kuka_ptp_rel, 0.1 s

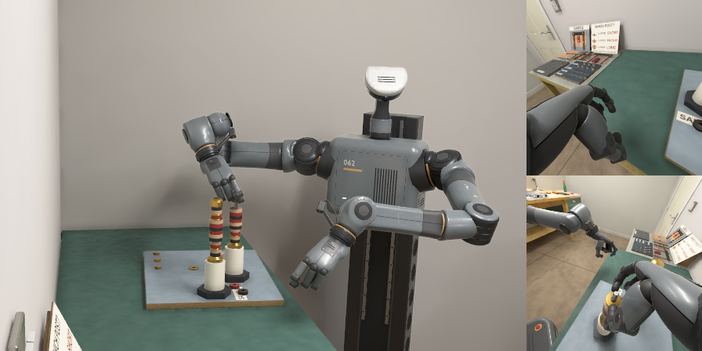R joints 39 82 -14 107 117 -79 7, 519 -257 231, -31 29 -91, 79 61 -7, 13, tips 17 25 108, 26 65 110, 6 45 65, -13 42 58. L joints 60 40 -55 94 53 -60 69, 670 -1 90, -8 -42 -90, -100 5 7, 23, tips 17 -19 108, 26 -73 109, 6 -44 75, -13 -40 66. Torso joints 615. Camera 2174 550 648, -90 -40 -18, -41 91 4

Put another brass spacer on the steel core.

R: PTP_REL {A1 -0.52, A2 -0.08, A3 -0.09, A4 0.21, A5 -0.26, A6 0.44, A7 -0.21}
R: GRIP(0.0)
L: GRIP(23.1)
